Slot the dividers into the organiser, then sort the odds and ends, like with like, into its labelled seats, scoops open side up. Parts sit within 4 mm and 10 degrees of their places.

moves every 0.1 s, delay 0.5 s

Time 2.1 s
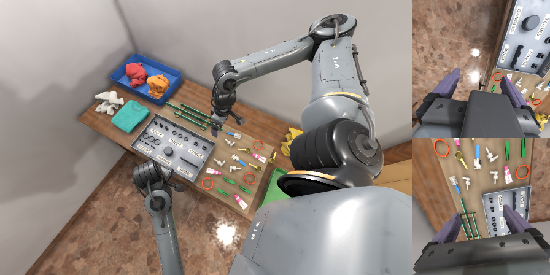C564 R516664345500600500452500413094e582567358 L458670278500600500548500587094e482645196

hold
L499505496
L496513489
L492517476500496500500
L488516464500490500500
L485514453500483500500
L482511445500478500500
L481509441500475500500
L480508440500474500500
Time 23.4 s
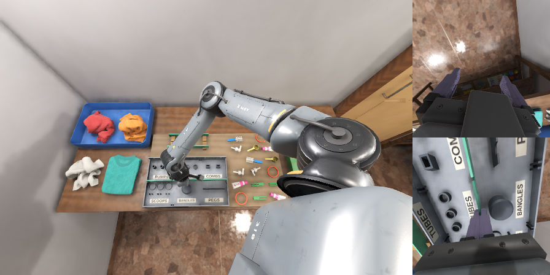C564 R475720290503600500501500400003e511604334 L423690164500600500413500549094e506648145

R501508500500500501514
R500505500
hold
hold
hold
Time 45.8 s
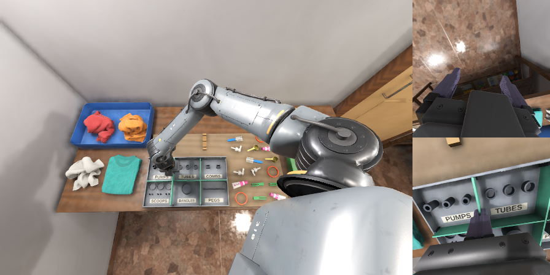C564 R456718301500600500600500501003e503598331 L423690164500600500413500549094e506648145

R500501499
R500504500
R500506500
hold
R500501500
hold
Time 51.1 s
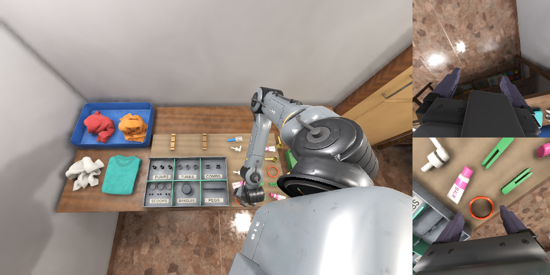C564 R549723267500600500587500451082e558618342 L423690164500600500413500548094e506649145

hold
R500500500
R500500500500500501478
hold
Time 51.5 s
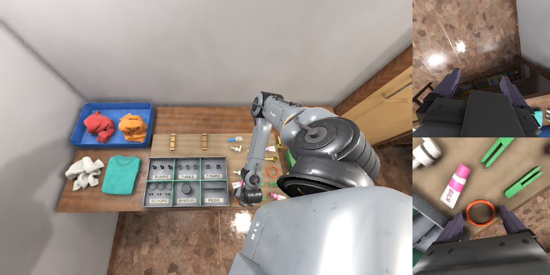C564 R549728267500600500587500451082e559621339 L423690164500600500413500549094e506648145

hold
hold
hold
hold
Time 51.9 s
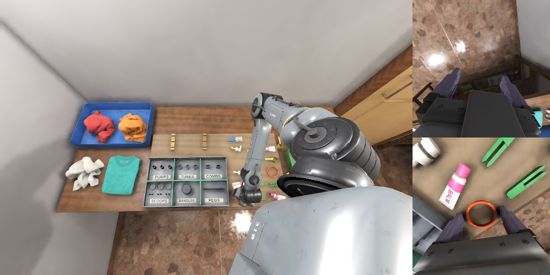C564 R549729267500600500587500451082e559621339 L423690164500600500413500549094e506649145

hold
hold
R500500500500500500495
hold
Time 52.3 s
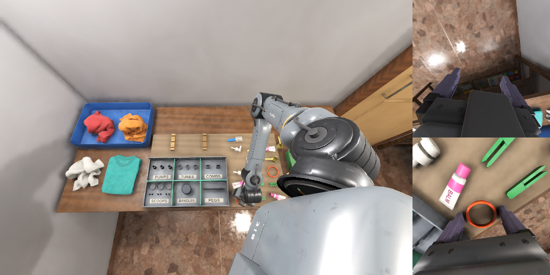C564 R549729267499600500587501451065e559621340 L423690164500600500413500549094e506649145

hold
R500488500500500500504
R498476500
R487469502500499499500
R473466503e501494505
R457473506500499500500e488502499
R447483509500498500500e474508494
R441490510500498500500e463509490
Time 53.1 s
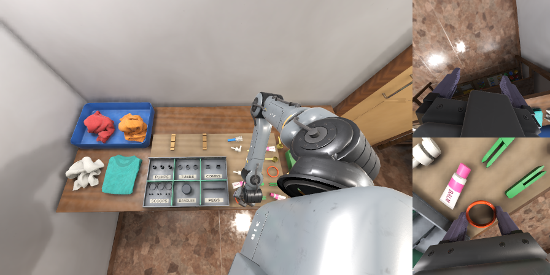C564 R549726267499600500587501451064e560618341 L423690164500600500413500549094e506648145

R436494511501498500500e457507490
R434497510501498500500e456503490
R435498509500498500500
R436500509500498500500
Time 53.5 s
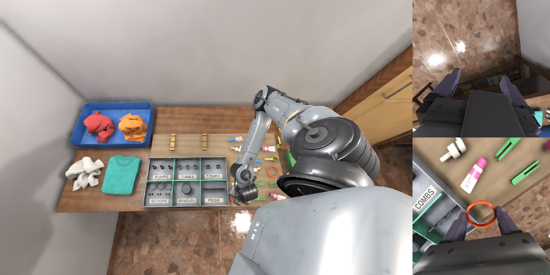C564 R535713269499600499588500453064e556618342 L423690164500600500413500549094e506649145

R438502510500498500500
R445504508500498500500
R455508507
R471513505500499501500
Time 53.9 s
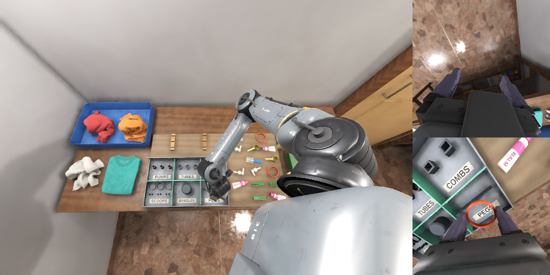C564 R507710274499600500590501455064e538619337 L423690164499600500413500549094e506648145

R487516502
R498512501
R500505500
hold
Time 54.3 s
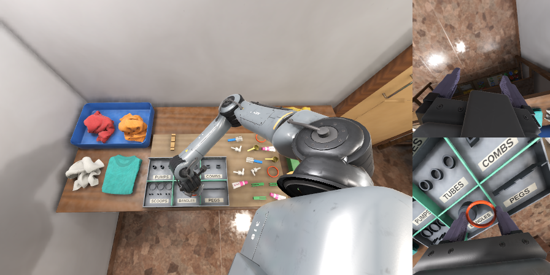C564 R481712278500600500591500458064e524619332 L423690164499600500413500549094e506648145

hold
hold
hold
hold
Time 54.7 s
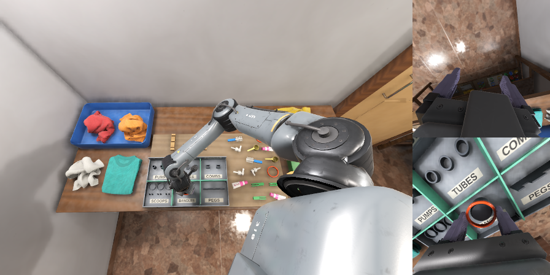C564 R475717279499600500591501459064e523620330 L423690164500600500413500549094e506648145

R501500499
hold
hold
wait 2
R500501500
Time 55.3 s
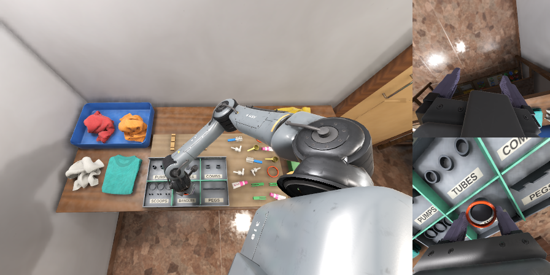C564 R475717278499600500591501459064e523620330 L423690164500600500413500549094e506648145

R500506500
R500511500
R500513500
R500514500
R500514501e498502497
R500513500
R499509500
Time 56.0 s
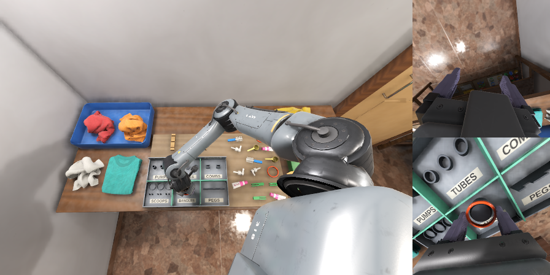C564 R476719278499600500591501459064e523621329 L423690164500600500413500549094e506648145

R500506500500500500510
R500504500
hold
hold
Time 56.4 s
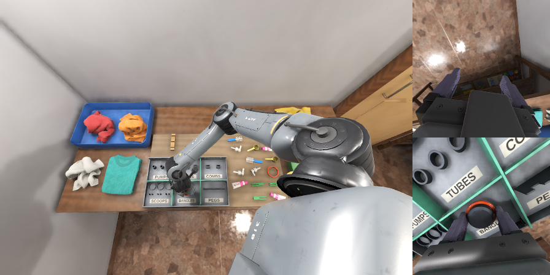C564 R476725278499600500591501459064e522623327 L423690164500600500413500549094e506649145

hold
hold
hold
hold
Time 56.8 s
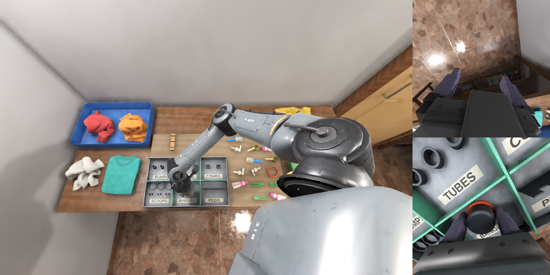C564 R475728278499600500591501459064e522623327 L423690164500600500413500549094e506648145

R500489500
R502477500
R510468503
R521465505500500500508
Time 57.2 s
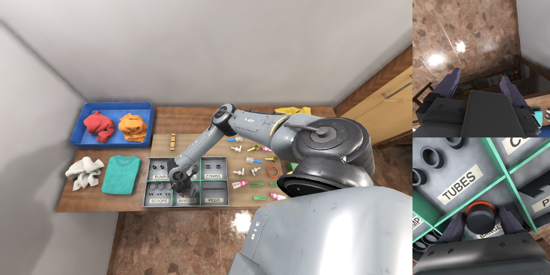C564 R475728278499600500591501459074e522623326 L423690164500600500413500549094e506648145

R539472509500501500500
R554482512
R563490512500501499500
R563495512500501499500e547486522
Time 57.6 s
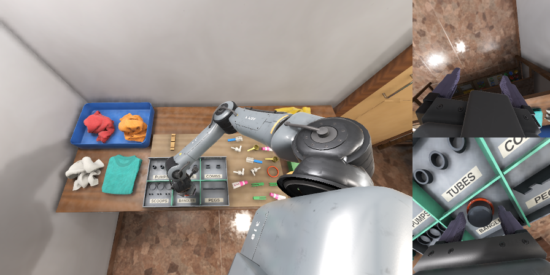C564 R477719279499600500591501459074e524621330 L423690164500600500413500549094e506648145

R563498512500501499500e550482520
R562498513500501500500e555480517
R563499513500501500500e558476514
R563501513500502500500e558471510
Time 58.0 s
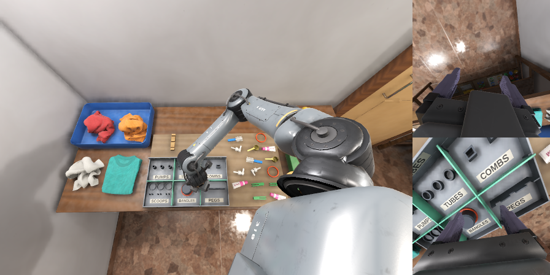C564 R499709283499600500590501457082e540616341 L423690164500600500413500549094e506648145

R562501513
R562502513499501500500
R562502513500501500500
R561502512500501500500
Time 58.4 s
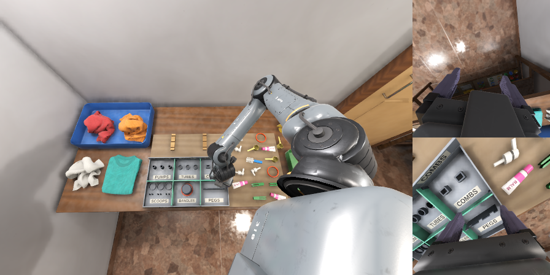C564 R526709289499600500590501456082e564607349 L423690164500600500413500549094e506649145

R560504512500501500500
R560505514500501501500
R559506513500501501500
R557508512500502500500
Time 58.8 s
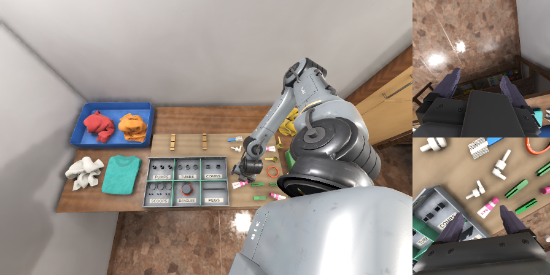C564 R555709295500600500589500454082e587592350 L423690164500600500413500549094e506648145

R548512510
R538515508
R521517504
R509516501
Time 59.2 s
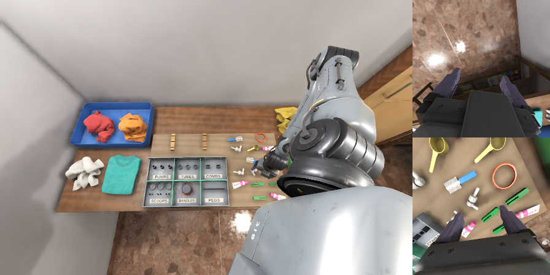C564 R582711300500600500588500453082e597581348 L423690164500600500413500549094e506648145

R501510500
R500504500
hold
hold
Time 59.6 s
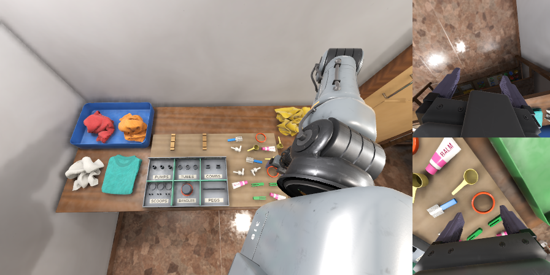C564 R598717304500600500587500452082e599584347 L423690164500600500413500549094e506648145

R500506500
R500513500
R500516499
R500516499e492517498
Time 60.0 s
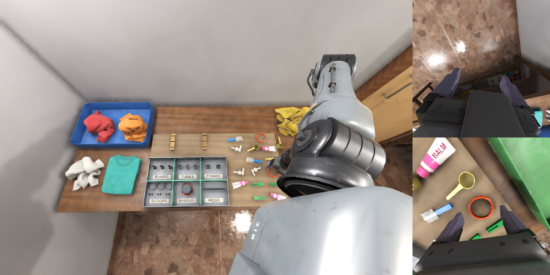C564 R599720304500600500587500451082e598586346 L423690164500600500413500549094e506648145

R500512500
R499508501
R501504500
hold
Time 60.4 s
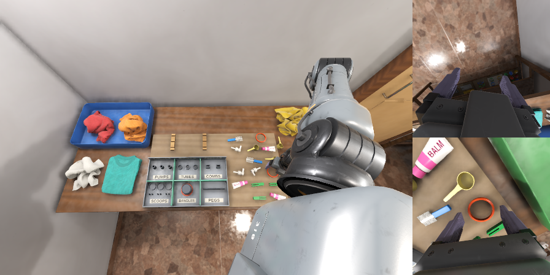C564 R599725304500600500587500452082e597591346 L423690164500600500413500549094e506648145

R500500500
R500500500500500500478
hold
hold
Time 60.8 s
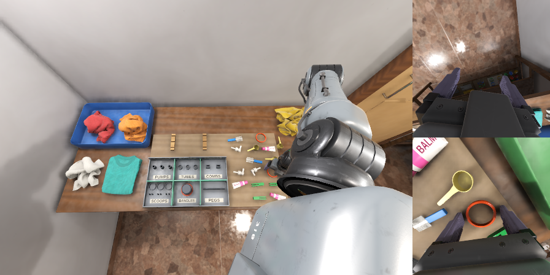C564 R599729303500600500587500451082e595595345 L423690164500600500413500549094e506649145

hold
hold
hold
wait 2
R500489500500500500494
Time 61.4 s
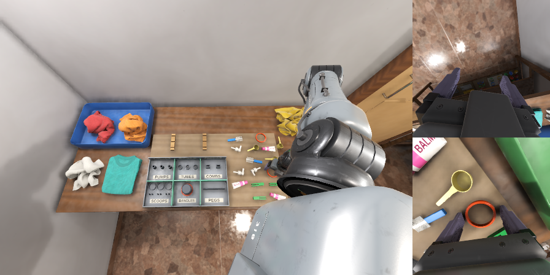C564 R599729303500600500587500451067e595595345 L423690164500600500413500549094e506648145

R497478500
R487471499
R473470495
R457476491
R446484488500499500500
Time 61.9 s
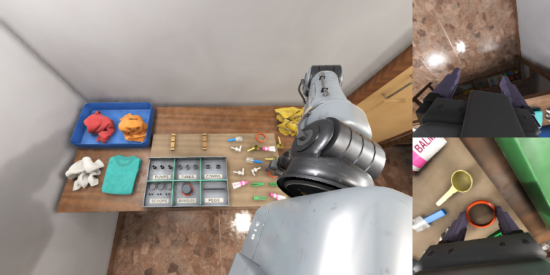C564 R599727303500600500587500452065e595593346 L423690164500600500413500549094e506648145

R440489487500498500500
R439492488
R439495488500499500500
R439497488500499500500
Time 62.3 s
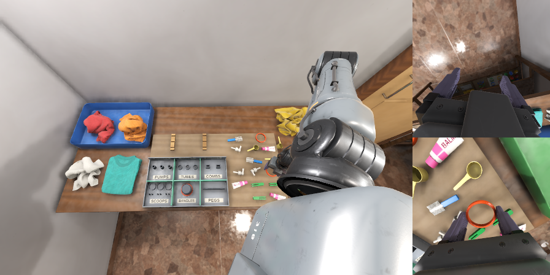C564 R588715301500600500587500451065e597583348 L423690164500600500413500549094e506648145

R439498487500498500500e459531504
R439498487
R439498488500499499500
R440499488500499499500
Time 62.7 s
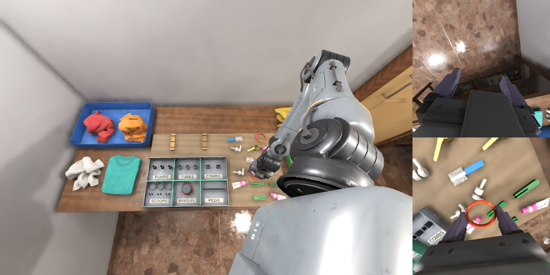C564 R561711296500600500588500453065e590590349 L423690164500600500413500549094e506648145

R440500488500499499500
R440500488500499499500
R440501488500498500500e444517484
R440501488
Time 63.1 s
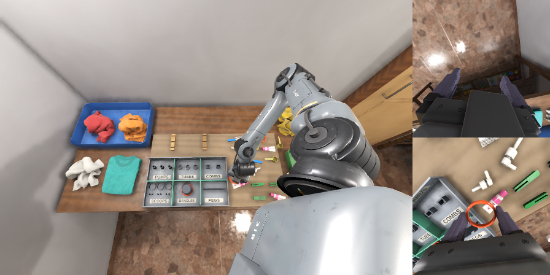C564 R533710290499600500589500455065e570604349 L423690164500600500413500549094e506648145

R441502488500499500500
R444504488500499500500
R452506489500499500500
R462508492
